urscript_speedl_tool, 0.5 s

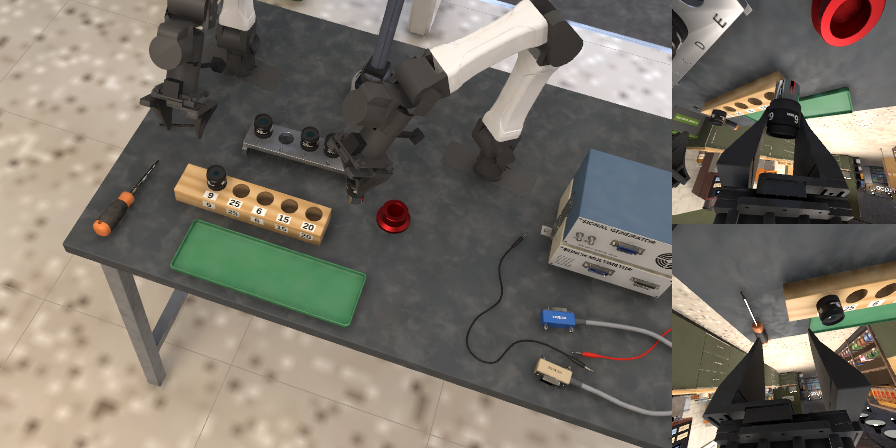R -208 1064 896, -14 85 -51, 96 -1 -28, 60. L 121 1069 787, -46 85 -26, 48 -1 -88, 37. Camera 1181, 6 84 55, 100 -8 0

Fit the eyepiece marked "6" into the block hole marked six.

speedl(in_tool([0.000, 0.000, 0.000, 0.00, 0.00, 0.00]), a=5) # right
rq_move(51) # right
speedl(in_tool([-0.154, -0.114, 0.087, 0.14, 0.18, 0.26]), a=5) # left
rq_move(164) # left
